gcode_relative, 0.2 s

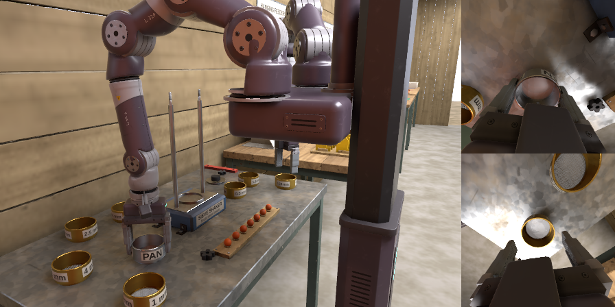R 214 -392 842, 0 1 -100, 81 -58 -1, 94. L 328 241 786, 0 0 -100, -82 -57 0, 81. Base. Camera -226 785 1210, 49 -84 -24, -87 -50 -2

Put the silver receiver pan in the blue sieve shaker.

T2 G91 G1 X0.6 Y-0.6 Z-0.3 A0.0 B0.0 C-0.2 S70.0
